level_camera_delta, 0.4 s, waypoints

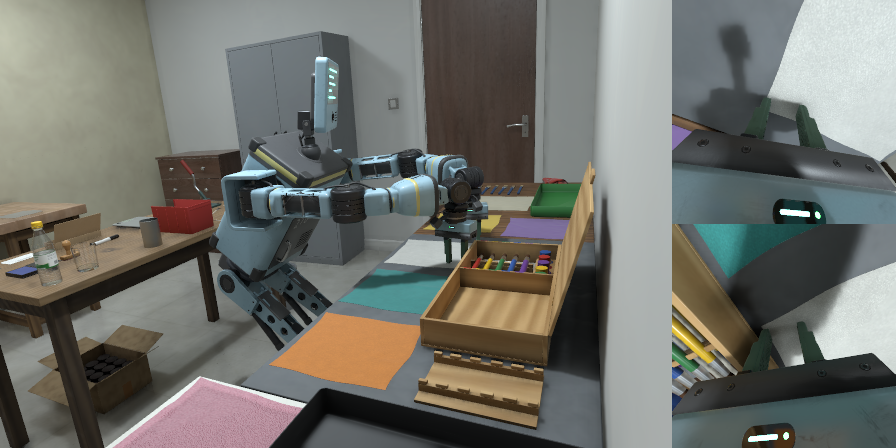R 314 474 1292, 0 100 0, -77 0 64, 36. L 409 475 1479, 1 100 1, -98 1 21, 36. Base. Camera 495, -2 25 97, 100 9 0

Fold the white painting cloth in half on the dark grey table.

R500507500 L500507499
